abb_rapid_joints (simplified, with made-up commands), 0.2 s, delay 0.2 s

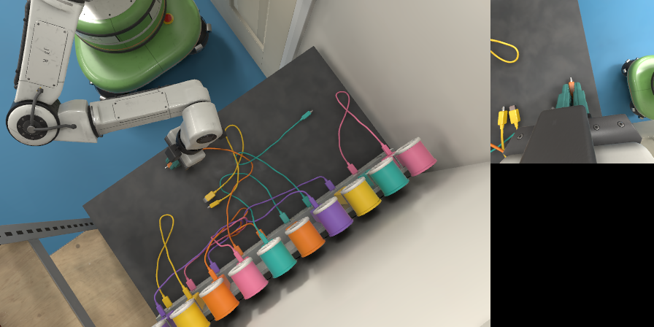R joints 68 65 -122 128 41 -111 160, 678 -132 18, -2 -50 -86, -100 3 0, 10. Torso joints 439. Base. Camera 877 -49 1124, -8 6 -100, 58 81 0
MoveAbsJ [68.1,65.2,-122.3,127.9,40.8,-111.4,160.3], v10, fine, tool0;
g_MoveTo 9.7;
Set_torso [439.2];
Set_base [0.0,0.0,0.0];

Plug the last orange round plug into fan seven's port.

MoveAbsJ [65.4,67.4,-119.2,130.7,43.3,-113.0,158.3], v200, fine, tool0;
g_MoveTo 0.0;
Set_torso [440.0];
Set_base [0.1,0.0,0.0];
